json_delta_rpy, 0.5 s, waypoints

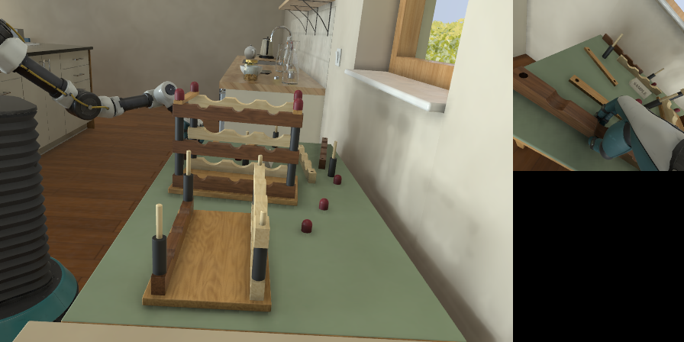R 689 -278 18, 0 0 -100, 71 -70 0, 19, tips 15 29 124, 24 63 125, 7 63 125, -9 38 59, -21 40 52. Base. Camera -287 -1562 455, 69 65 -32, 70 -71 7

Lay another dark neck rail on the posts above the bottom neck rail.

{"arm": {"position": {"x": 6.6, "y": -14.0, "z": 88.2}, "rotation": {"roll": 0.1, "pitch": 0.6, "yaw": 3.9}, "grip": 0.04, "thumb": {"thumb_x": 1.9, "thumb_y": 17.8, "thumb_z": -5.2}, "index": {"index_x": -1.0, "index_y": -8.7, "index_z": -2.1}, "middle": {"middle_x": -1.2, "middle_y": -7.4, "middle_z": -2.8}, "ring": {"ring_x": -0.1, "ring_y": -0.1, "ring_z": 0.0}, "little": {"little_x": 0.4, "little_y": -0.2, "little_z": 0.1}}}
